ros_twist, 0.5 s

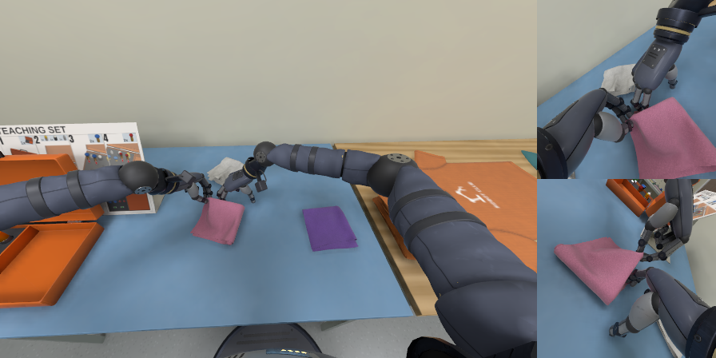R 527 85 15, 0 -1 -100, -1 100 -1, 89, tips 15 -5 124, 24 98 125, 6 98 125, -10 41 66, -22 40 59. L 502 183 65, -9 -23 -97, -98 22 3, 0, tips 15 -43 122, 23 -58 125, 6 -56 124, -10 -43 56, -22 -42 51. Base. Head -3 46. Camera 131 -4 533, 70 -4 -72, -5 -100 0

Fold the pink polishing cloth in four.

right_twist: {linear: {x: 0.000, y: 0.000, z: 0.000}, angular: {x: 0.00, y: 0.00, z: 0.02}}
right_gripper: {position: 0.089}
right_thumb: {thumb_x: 0.000, thumb_y: 0.000, thumb_z: 0.000}
right_index: {index_x: 0.000, index_y: 0.000, index_z: 0.000}
right_middle: {middle_x: 0.000, middle_y: 0.000, middle_z: 0.000}
right_ring: {ring_x: 0.000, ring_y: 0.000, ring_z: 0.000}
right_little: {little_x: 0.000, little_y: 0.000, little_z: 0.000}
left_twist: {linear: {x: 0.017, y: -0.002, z: 0.018}, angular: {x: 0.00, y: -0.02, z: -0.14}}
left_gripper: {position: 0.000}
left_thumb: {thumb_x: 0.000, thumb_y: 0.000, thumb_z: 0.000}
left_index: {index_x: 0.000, index_y: 0.000, index_z: 0.000}
left_middle: {middle_x: 0.000, middle_y: 0.000, middle_z: 0.000}
left_ring: {ring_x: 0.000, ring_y: 0.000, ring_z: 0.000}
left_little: {little_x: 0.000, little_y: 0.000, little_z: 0.000}
cmd_vel: {linear: {x: 0.000, y: 0.000}, angular: {z: 0.000}}
head: {pan: 0.00, tilt: 0.00}
